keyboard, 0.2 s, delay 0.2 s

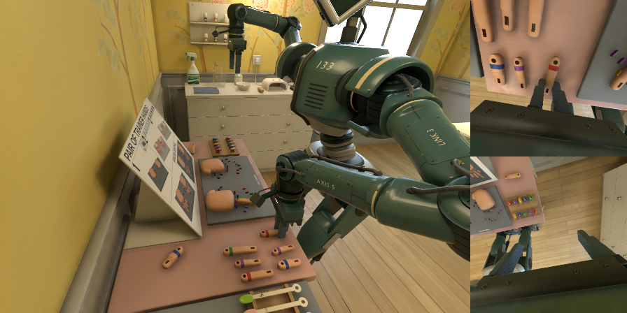R 5 155 1051, 0 100 0, -22 0 98, 110. L 143 470 422, 1 100 0, -16 0 99, 17. Base. Camera 488, 2 50 87, 100 -4 0

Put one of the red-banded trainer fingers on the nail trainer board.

L> r11 x16
